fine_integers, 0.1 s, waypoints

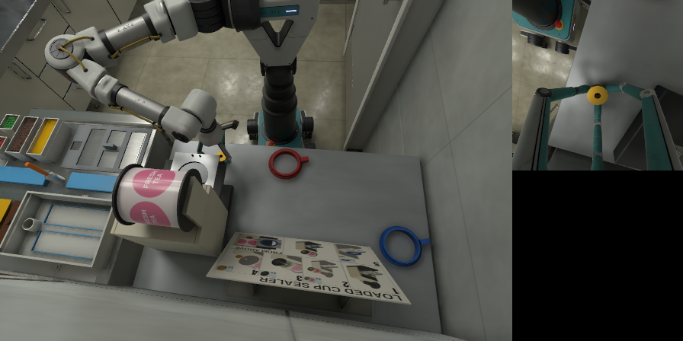R 347 -219 19, 0 0 -100, 97 -24 0, 35, tips 0 -24 198, 21 13 199, -20 12 198. Base. Camera 801 -5 887, -41 -9 -91, -2 100 -9
34698,-21861,1873,-24743,-19319,32,3486,0,-2360,19809,2101,1253,19876,-2015,1196,19849,0,0,0

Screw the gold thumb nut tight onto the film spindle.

34756,-21893,2878,-24746,-19320,38,2023,0,-1262,19514,600,264,19381,-636,381,19355,6,-2,-1
